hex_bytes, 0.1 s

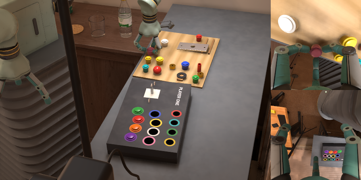R -364 747 944, 0 100 0, 67 0 74, 142, tips 0 -82 147, 71 41 147, -71 41 147. L 21 994 1552, 0 100 0, 58 0 -82, 36, tips 0 27 133, 23 -13 132, -22 -13 133. Base. Camera 1022, -3 61 79, 100 5 0

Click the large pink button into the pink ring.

800800800800800800000800800800800800800800800800804806813800800800CE78007F37FF800800800800800800800800800
